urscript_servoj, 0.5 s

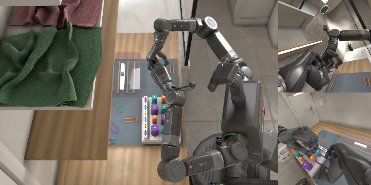R joints 135 42 -84 81 -42 79 -150, 519 -94 1039, -54 48 -69, 78 60 -19, 18, tips 17 24 107, 17 68 108, 7 45 63, -10 43 56, -22 42 51. L joints 128 36 -71 114 68 -41 57, 515 -62 1071, 30 -63 -71, -55 50 -68, 6, tips 17 -32 106, 18 -62 108, 6 -43 75, -10 -40 67, -22 -39 60. Torso joints 85. Base. Camera 345 879 2328, 16 -53 -83, -97 -24 -3
servoj([2.3602, 0.7415, -1.4610, 1.4102, -0.7349, 1.3768, -2.6205]) # right
rq_move(208) # right
set_thumb([0.017, 0.024, 0.107]) # right
set_index([0.017, 0.068, 0.108]) # right
set_middle([0.007, 0.045, 0.063]) # right
set_ring([-0.010, 0.043, 0.056]) # right
set_little([-0.022, 0.042, 0.051]) # right
servoj([2.2310, 0.6343, -1.2471, 1.9926, 1.1836, -0.7227, 1.0034]) # left
rq_move(239) # left
set_thumb([0.017, -0.032, 0.106]) # left
set_index([0.018, -0.062, 0.108]) # left
set_middle([0.006, -0.043, 0.075]) # left
set_ring([-0.010, -0.040, 0.067]) # left
set_little([-0.022, -0.039, 0.060]) # left
set_torso([0.085])
set_base([0.000, 0.000, 0.0000])

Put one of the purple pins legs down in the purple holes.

servoj([2.3604, 0.7422, -1.4609, 1.4110, -0.7348, 1.3765, -2.6202]) # right
rq_move(249) # right
set_thumb([0.017, 0.028, 0.105]) # right
set_index([0.019, 0.060, 0.105]) # right
set_ring([-0.011, 0.043, 0.056]) # right
set_little([-0.021, 0.042, 0.051]) # right
servoj([2.1859, 0.5961, -1.2595, 1.9858, 1.1073, -0.7100, 1.0435]) # left
set_index([0.018, -0.062, 0.107]) # left
set_middle([0.006, -0.043, 0.074]) # left
set_ring([-0.010, -0.041, 0.066]) # left
set_little([-0.021, -0.039, 0.060]) # left
set_base([0.000, 0.000, -0.0001])
